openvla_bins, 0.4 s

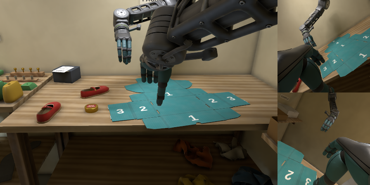R -49 -132 859, 4 100 7, 10 6 -99, 73, tips 15 3 125, 21 91 125, 4 91 125, -12 91 122. L 47 -9 546, -2 77 64, 11 64 -76, 73, tips 15 -3 125, 21 -91 126, 4 -91 125, -12 -91 122. Base. Camera 397, 0 -93 -37

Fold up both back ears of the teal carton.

128 128 128 128 128 128 192 128 128 128 128 128 128 128 128 128 128 128 128 128 128 128 128 128 128 194 128 128 128 128 128 128 128 128 128 128 128 128 132 128 117
